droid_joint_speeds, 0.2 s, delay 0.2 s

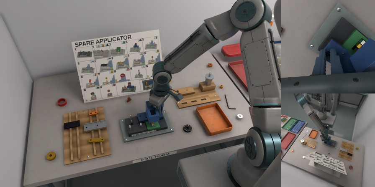R joints 12 47 49 119 -57 41 -147, 451 196 859, 1 1 -100, -66 75 0, 9. Torso joints 539. Base. Camera -194 429 1677, 68 -16 -72, -25 -97 -2

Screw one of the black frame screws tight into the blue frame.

[-0.31, -0.22, -0.42, 0.00, 0.39, -0.25, 1.71, 1.00, 0.000, 0.000, 0.000, 0.00]
